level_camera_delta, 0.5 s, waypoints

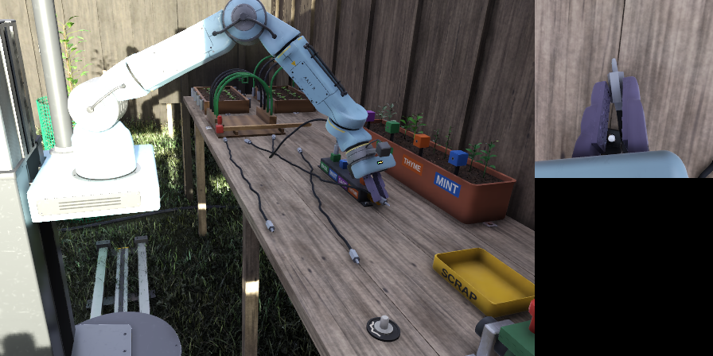R 263 392 881, 36 78 -51, -83 2 -56, 13. Base. Camera 448, 1 37 93, 100 -3 0

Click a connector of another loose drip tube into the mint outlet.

R495432528563484489487 B500501500
